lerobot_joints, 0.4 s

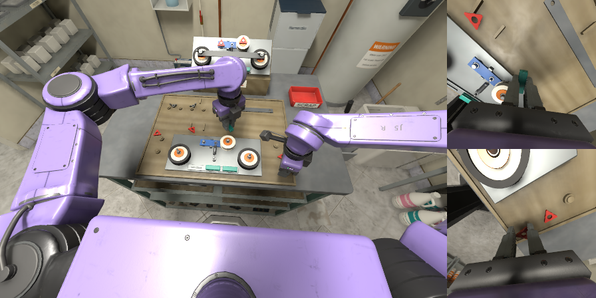R joints 133 52 48 140 78 85 -21, 328 -182 50, -2 -8 -100, 95 -30 0, 26. L joints 97 21 85 94 -51 -105 -38, 478 11 76, 1 -1 -100, 60 -80 1, 15. Torso joints 728. Base. Head 4 61. Camera 115 3 546, 48 4 -88, 7 -100 0
{"right_j1.pos": 132.6, "right_j2.pos": 51.6, "right_j3.pos": 47.5, "right_j4.pos": 139.6, "right_j5.pos": 77.5, "right_j6.pos": 85.1, "right_j7.pos": -21.1, "right_grip.pos": 28, "left_j1.pos": 97.2, "left_j2.pos": 21.4, "left_j3.pos": 85.2, "left_j4.pos": 94.4, "left_j5.pos": -50.6, "left_j6.pos": -104.9, "left_j7.pos": -37.7, "left_grip.pos": 16, "t1.pos": 728.4, "forward.pos": 0.0, "left.pos": 0.0, "turn_left.pos": 0.0, "pan.pos": 4.1, "tilt.pos": 61.1}

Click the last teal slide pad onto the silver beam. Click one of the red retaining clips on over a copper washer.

{"right_j1.pos": 129.3, "right_j2.pos": 35.2, "right_j3.pos": 63.9, "right_j4.pos": 124.7, "right_j5.pos": 92.4, "right_j6.pos": 90.0, "right_j7.pos": 13.7, "right_grip.pos": 0, "left_j1.pos": 109.7, "left_j2.pos": 37.5, "left_j3.pos": 77.7, "left_j4.pos": 122.0, "left_j5.pos": -46.9, "left_j6.pos": -97.9, "left_j7.pos": 6.0, "left_grip.pos": 0, "t1.pos": 727.1, "forward.pos": 0.0, "left.pos": 0.0, "turn_left.pos": 0.0, "pan.pos": 4.1, "tilt.pos": 61.0}
